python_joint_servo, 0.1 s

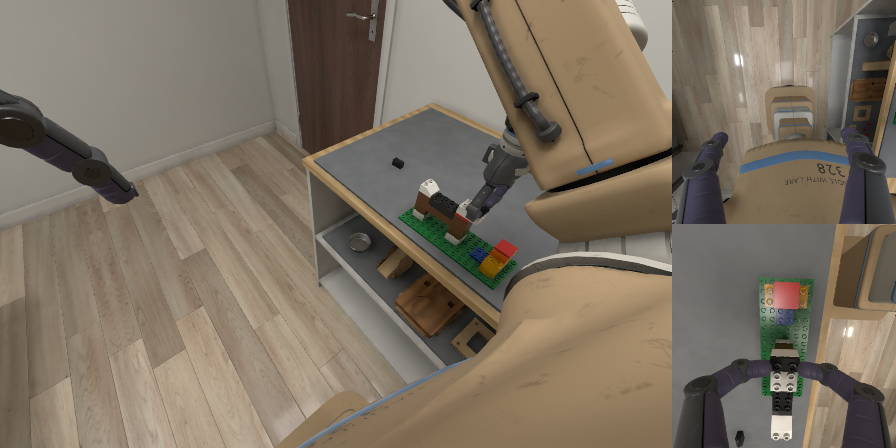R joints 127 5 101 128 57 18 44, 213 -512 119, 1 0 -100, -1 100 0, 26, tips 0 -21 130, 0 21 130. L joints 170 -6 -120 83 -61 81 -90, 278 51 399, 0 0 -100, 0 -100 0, 126, tips 0 75 146, 0 -74 147. Torso joints 444. Base. Head -38 48. Camera 88 -50 511, 53 -41 -74, -62 -79 0
right.servo_j([2.221, 0.094, 1.771, 2.234, 0.994, 0.317, 0.769])
right.gripper.move(0.026)
right.move_thumb(0.000, -0.021, 0.130)
right.move_index(0.000, 0.021, 0.130)
left.servo_j([2.961, -0.111, -2.094, 1.443, -1.059, 1.416, -1.578])
left.gripper.move(0.126)
left.move_thumb(0.000, 0.075, 0.146)
left.move_index(0.000, -0.074, 0.147)
torso.move(0.444)
base.move(0.000, 0.000, 0.000)
head.move(-0.663, 0.836)

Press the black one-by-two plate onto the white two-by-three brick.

right.servo_j([2.219, 0.097, 1.774, 2.233, 0.993, 0.315, 0.769])
right.gripper.move(0.059)
right.move_thumb(0.000, -0.048, 0.147)
right.move_index(0.000, 0.048, 0.147)
left.servo_j([2.961, -0.113, -2.095, 1.441, -1.058, 1.417, -1.579])
